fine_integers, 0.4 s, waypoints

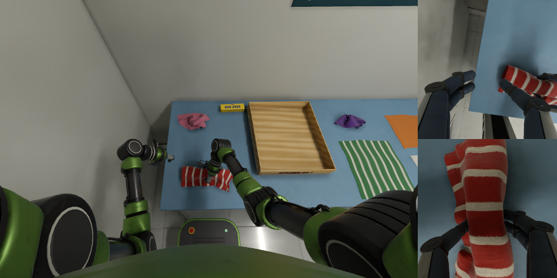R 417 14 35, 2 30 -95, 100 -7 0, 47, tips 0 -32 145, 12 32 146, -12 32 146. L 439 229 172, 17 -1 -99, 13 -99 3, 40, tips 0 29 146, 12 -28 147, -12 -28 147. Base. Head 0 60. Camera 100 1 993, 49 0 -87, 0 -100 0
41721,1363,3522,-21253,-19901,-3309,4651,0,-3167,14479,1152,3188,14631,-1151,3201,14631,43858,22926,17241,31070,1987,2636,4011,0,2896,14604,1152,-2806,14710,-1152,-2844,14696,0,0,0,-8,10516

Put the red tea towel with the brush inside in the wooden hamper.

41684,1014,9160,-23362,-17689,-3638,3195,0,-1479,14029,1152,1683,14323,-1152,1847,14355,43762,22878,17263,31071,1987,2639,4069,0,2848,14599,1152,-2818,14704,-1151,-2898,14696,-1,4,1,-20,10513
